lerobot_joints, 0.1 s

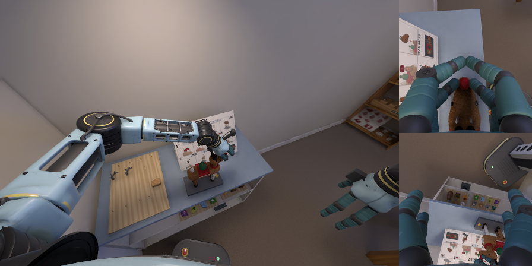R joints 121 108 -115 136 -92 100 75, 302 -381 377, 0 0 -100, -71 71 1, 112, tips 19 -66 131, 19 66 131, -19 66 131, -19 -66 131. L joints 80 20 -103 88 74 -38 101, 517 -74 265, 26 -52 -81, -90 -45 -1, 0, tips 19 7 131, 19 -6 131, -19 -16 131, -19 13 132. Torso joints 859. Base. Camera 132 9 798, 67 10 -73, 14 -99 0
{"right_j1.pos": 121.4, "right_j2.pos": 107.7, "right_j3.pos": -114.9, "right_j4.pos": 135.7, "right_j5.pos": -92.4, "right_j6.pos": 100.2, "right_j7.pos": 74.9, "right_grip.pos": 100, "right_thumb_x.pos": 18.6, "right_thumb_y.pos": -65.9, "right_thumb_z.pos": 131.1, "right_index_x.pos": 18.6, "right_index_y.pos": 65.8, "right_index_z.pos": 131.2, "right_middle_x.pos": -18.6, "right_middle_y.pos": 65.8, "right_middle_z.pos": 131.2, "right_ring_x.pos": -18.6, "right_ring_y.pos": -65.7, "right_ring_z.pos": 131.2, "left_j1.pos": 80.5, "left_j2.pos": 20.4, "left_j3.pos": -103.4, "left_j4.pos": 88.1, "left_j5.pos": 74.4, "left_j6.pos": -37.8, "left_j7.pos": 100.5, "left_grip.pos": 0, "left_thumb_x.pos": 19.0, "left_thumb_y.pos": 6.9, "left_thumb_z.pos": 130.8, "left_index_x.pos": 18.6, "left_index_y.pos": -6.1, "left_index_z.pos": 131.0, "left_middle_x.pos": -18.6, "left_middle_y.pos": -16.5, "left_middle_z.pos": 131.4, "left_ring_x.pos": -18.6, "left_ring_y.pos": 12.6, "left_ring_z.pos": 131.5, "t1.pos": 858.7, "forward.pos": 0.0, "left.pos": 0.0, "turn_left.pos": 0.0}

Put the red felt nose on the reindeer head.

{"right_j1.pos": 121.4, "right_j2.pos": 107.7, "right_j3.pos": -114.9, "right_j4.pos": 135.7, "right_j5.pos": -92.4, "right_j6.pos": 100.2, "right_j7.pos": 74.9, "right_grip.pos": 100, "right_thumb_x.pos": 18.6, "right_thumb_y.pos": -65.8, "right_thumb_z.pos": 131.2, "right_index_x.pos": 18.6, "right_index_y.pos": 65.7, "right_index_z.pos": 131.2, "right_middle_x.pos": -18.6, "right_middle_y.pos": 65.7, "right_middle_z.pos": 131.2, "right_ring_x.pos": -18.6, "right_ring_y.pos": -65.7, "right_ring_z.pos": 131.2, "left_j1.pos": 80.5, "left_j2.pos": 20.3, "left_j3.pos": -103.4, "left_j4.pos": 88.1, "left_j5.pos": 74.3, "left_j6.pos": -37.7, "left_j7.pos": 100.6, "left_grip.pos": 0, "left_thumb_x.pos": 19.0, "left_thumb_y.pos": 5.9, "left_thumb_z.pos": 129.9, "left_index_x.pos": 18.6, "left_index_y.pos": -3.0, "left_index_z.pos": 129.7, "left_middle_x.pos": -18.6, "left_middle_y.pos": -10.8, "left_middle_z.pos": 130.2, "left_ring_x.pos": -18.6, "left_ring_y.pos": 7.4, "left_ring_z.pos": 129.9, "t1.pos": 858.7, "forward.pos": 0.0, "left.pos": -0.1, "turn_left.pos": 0.0}
